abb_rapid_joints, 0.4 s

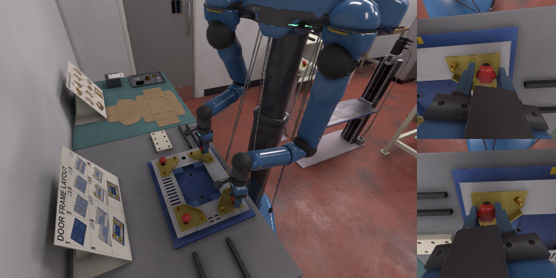R joints 4 -44 134 0 -90 -162, 174 -221 69, 0 0 -100, 37 93 0, 34. L joints -28 -8 112 0 -104 163, 345 72 69, -1 0 -100, 72 70 0, 46. Torso joints 804. Base. Camera 874 281 861, -64 -43 -64, -58 81 3
T_ROB_R: MoveAbsJ [3.7,-43.8,133.7,0.1,-89.7,-162.1], vmax, fine, tool0;
T_ROB_R: g_MoveTo 34.1;
T_ROB_L: MoveAbsJ [-28.3,-8.1,111.8,0.1,-104.0,162.6], vmax, fine, tool0;
T_ROB_L: g_MoveTo 46.2;
Set_torso [803.6];
Set_base [0.0,0.0,0.0];

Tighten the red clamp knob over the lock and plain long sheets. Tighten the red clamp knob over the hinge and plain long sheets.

T_ROB_R: MoveAbsJ [3.5,-44.0,133.7,0.1,-89.5,-167.6], vmax, fine, tool0;
T_ROB_R: g_MoveTo 27.2;
T_ROB_L: MoveAbsJ [-28.3,-8.1,111.8,0.1,-103.9,167.9], vmax, fine, tool0;
T_ROB_L: g_MoveTo 27.2;
